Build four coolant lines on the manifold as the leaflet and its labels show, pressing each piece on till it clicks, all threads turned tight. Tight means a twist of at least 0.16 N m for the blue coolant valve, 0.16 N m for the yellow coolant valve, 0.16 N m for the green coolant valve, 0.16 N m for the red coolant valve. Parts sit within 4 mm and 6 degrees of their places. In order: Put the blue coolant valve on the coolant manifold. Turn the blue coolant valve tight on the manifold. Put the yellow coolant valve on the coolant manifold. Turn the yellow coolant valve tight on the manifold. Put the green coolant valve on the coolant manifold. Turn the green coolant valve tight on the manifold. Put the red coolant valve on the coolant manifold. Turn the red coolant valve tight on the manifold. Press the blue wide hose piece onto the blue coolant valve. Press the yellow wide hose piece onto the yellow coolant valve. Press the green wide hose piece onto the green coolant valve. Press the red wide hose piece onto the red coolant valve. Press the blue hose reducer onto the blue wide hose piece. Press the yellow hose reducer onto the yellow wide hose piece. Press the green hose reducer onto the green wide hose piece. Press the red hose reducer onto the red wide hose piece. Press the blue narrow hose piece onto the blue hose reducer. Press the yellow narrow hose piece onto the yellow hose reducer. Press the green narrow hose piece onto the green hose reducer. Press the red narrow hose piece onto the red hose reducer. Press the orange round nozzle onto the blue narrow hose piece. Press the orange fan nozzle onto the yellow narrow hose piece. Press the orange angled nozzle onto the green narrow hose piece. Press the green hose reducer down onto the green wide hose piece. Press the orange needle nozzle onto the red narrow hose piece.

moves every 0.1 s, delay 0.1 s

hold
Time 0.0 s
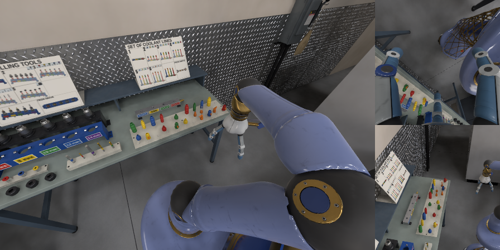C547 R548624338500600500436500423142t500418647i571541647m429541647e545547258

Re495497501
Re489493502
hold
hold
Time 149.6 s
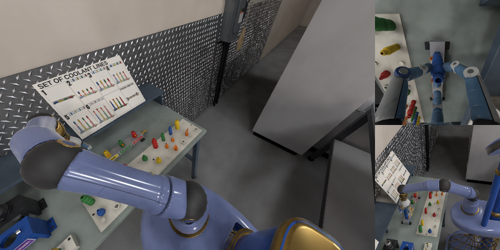C547 R376654332499600501465499594024t500481645i518511645m483509645e437568283

R499515500t500522488i469482479m531485479
R499515500500500500500t500524486i468482478m531483478
Rt500525486i468481477m532482477
Rt500525486
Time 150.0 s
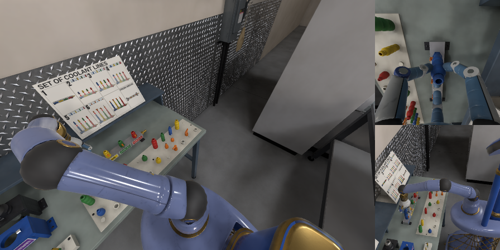C547 R375655332498600502465498594024t500481644i518511645m483509645e436568283

hold
R499512500
R500509500
R501505500
R501502500
R500500500
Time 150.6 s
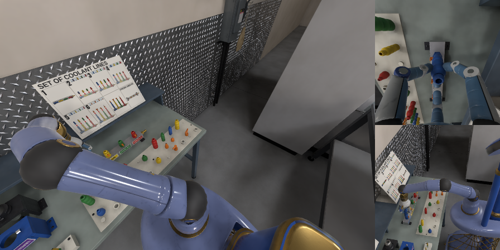C547 R376654332498600502465498594024t500481644i518510645m483509645e437567283

R500499500
R500498500
hold
R501497500
hold
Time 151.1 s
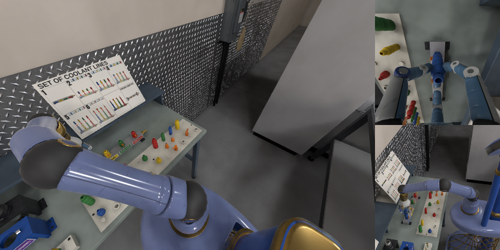C547 R376654332499600501465498594024t500481645i519510645m483509645e438567283

Ri467481476m532482476
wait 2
R500499499t500513493i482490490m518490490
Rt500501500i499500500m501500500
Rt500499500i501500500m499500500
R501500500t500499500i501500500m499500500
Rt500498499i501500499m499500499
R500499500t500501499i499499499m501499499
R500492500t500495500i504502500m495503500
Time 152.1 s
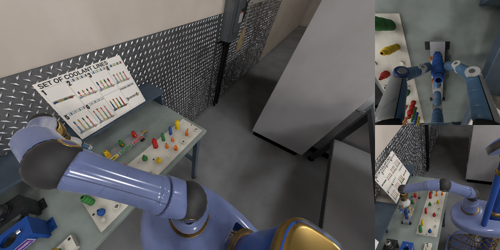C547 R376654332498600501465498594029t500478645i521512646m480510646e438567283

R502482501t500492501i507504500m493505500
R508469505500499500500t500492502i507504501m493505501
R517463511500497500500t500495501i503502501
R533476523500492500500e518481507
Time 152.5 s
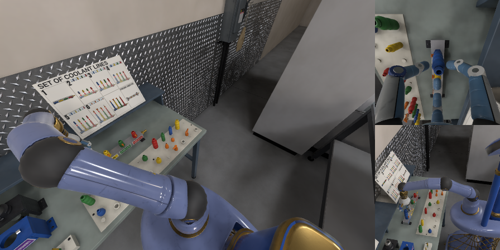C547 R378647333498600501464498593043t500471646i527515646m475514646e440564283

R547492534500486499500t500498500e520481511
R554504539499481499500e521483517
R555507539499478499500e521484520
R556508539500476499500e521487522
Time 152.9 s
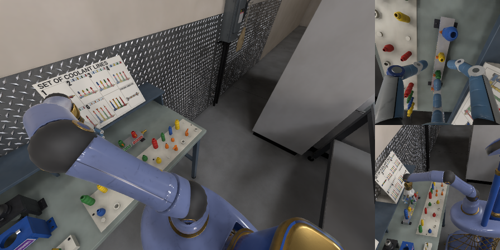C547 R394641345498600501448498586047t500469646i527515647m473515646e449556287

R555507538500477500500e520489522
R556508539500476500500
R556508539501476499500
R555508539501476499500
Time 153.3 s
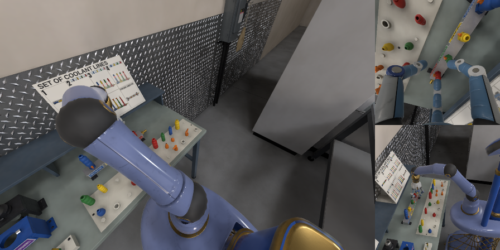C547 R418645361498600500423499563047t500468646i527515647m473516646e457551297

R555507539500476499500
R554507539500477500500
R555508539501477500500
R555508538501476499500e514507528
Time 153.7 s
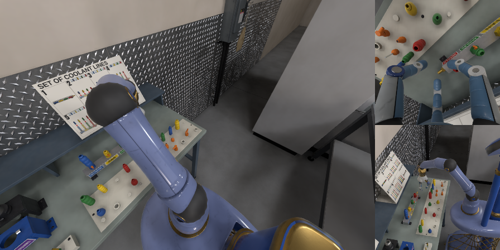C547 R440648378499600499406499534047t500468646i527515647m473516646e465550309

R555507539501476499500e514509530
R555507539501476499500e517510531
R556508539501476500500e521512533
R552508536501477500500
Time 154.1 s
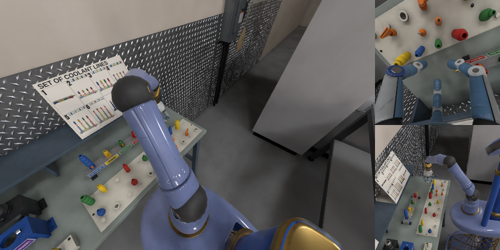C547 R464651394500600499400500500047t500468646i527515647m473516646e472553321

R546506533501478500500
R534504524501482499500
R523503516501487499500
R510501507501494500500
